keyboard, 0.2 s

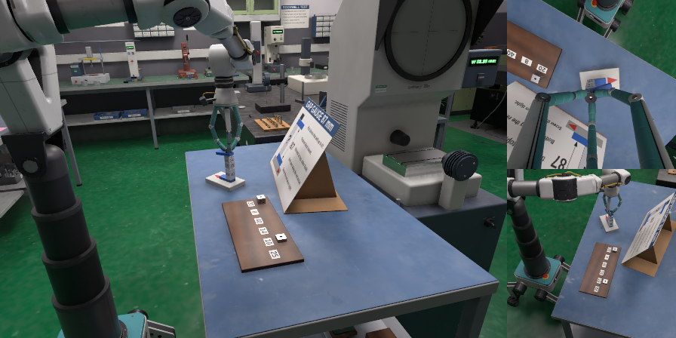R -97 355 1052, 0 100 0, -18 0 98, 17, tips 0 -16 199, 13 6 199, -12 9 199. Base. Camera 498, -1 38 92, 100 3 0

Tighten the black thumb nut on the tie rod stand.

> e1 x15
